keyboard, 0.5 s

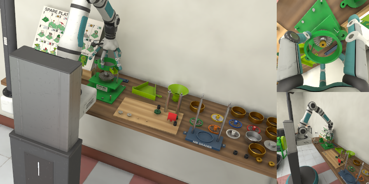R -53 935 1771, 0 100 0, 40 0 92, 105, tips 0 -61 147, 97 -31 142, 36 49 147, -36 48 146, -95 -31 143. Base. Camera 1119, 7 53 84, 99 -13 0

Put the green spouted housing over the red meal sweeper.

> f8 q1 x15 ring -2 -1 0
